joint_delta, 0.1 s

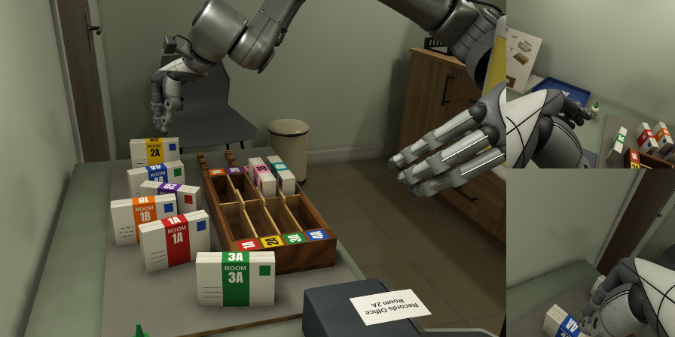R joints 117 31 -116 88 84 -69 136, 773 -48 187, 19 15 -97, 63 -78 0, 0, tips 17 42 135, 18 60 136, 7 47 80, -11 43 71. L joints 56 146 -52 144 -79 23 -82, 392 324 290, 45 -59 -67, -73 -68 10, 104, tips 9 10 133, 25 -112 135, 6 -113 135, -11 -113 131. Torso joints 606. Base. Camera 598 803 484, 0 -91 -42, -100 0 0

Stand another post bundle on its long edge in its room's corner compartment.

R490489498484503493511508t498490500i498509500m500500500r500500500 L499499501499499500501500t500500500i500500500m500500500 B500500500
